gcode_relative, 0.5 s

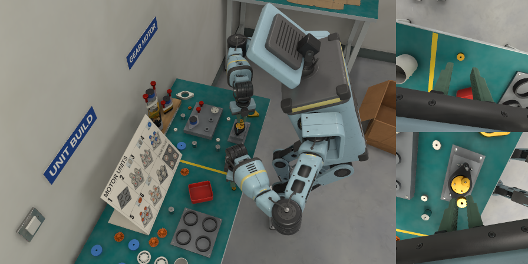R 343 -1 116, -1 -1 -100, -95 -32 1, 17. L 355 316 82, 0 0 -100, 21 98 0, 33. Base. Camera 364 1060 1395, 11 -60 -79, -99 -13 -4

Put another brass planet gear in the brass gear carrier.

T1 G91 G1 X0.5 Y0.7 Z-15.5 A0.0 B0.0 C0.0 S12.5
